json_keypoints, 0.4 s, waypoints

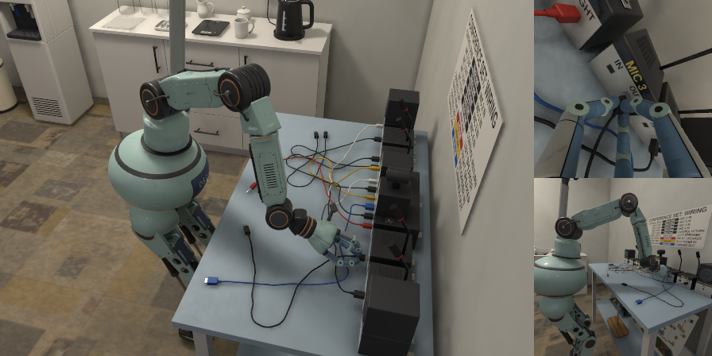R 618 -238 50, 88 5 -47, 27 -86 42, 7, tips 0 -14 145, 4 2 142, -13 8 146. Base. Camera 597 -1158 1027, -20 76 -62, 97 25 0
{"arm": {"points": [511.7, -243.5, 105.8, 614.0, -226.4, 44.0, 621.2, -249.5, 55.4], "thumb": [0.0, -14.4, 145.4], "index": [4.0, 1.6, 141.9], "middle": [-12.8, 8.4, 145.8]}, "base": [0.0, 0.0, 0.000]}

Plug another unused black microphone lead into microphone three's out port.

{"arm": {"points": [518.4, -243.5, 105.8, 621.7, -229.3, 45.6, 627.1, -246.6, 54.1], "thumb": [-1.0, 3.7, 135.3], "index": [-1.9, -2.5, 138.0], "middle": [5.2, -9.6, 130.7]}, "base": [0.1, 0.0, 0.000]}
